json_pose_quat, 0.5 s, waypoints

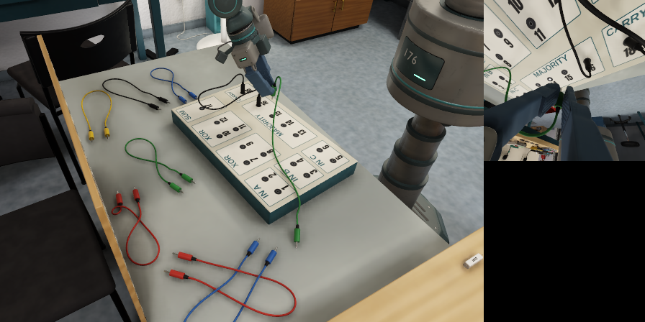R 566 -68 885, -40 24 -89, -58 -82 4, 10. Base. Camera 942 640 1402, -28 -66 -70, -93 37 3
{"arm": {"position": [0.566, -0.068, 0.885], "rotation": [0.054, -0.924, 0.298, 0.232], "gripper": 0.010}, "base": [0.000, 0.000, 0.000]}

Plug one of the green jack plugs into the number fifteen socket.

{"arm": {"position": [0.564, -0.072, 0.840], "rotation": [0.055, -0.916, 0.306, 0.255], "gripper": 0.000}}
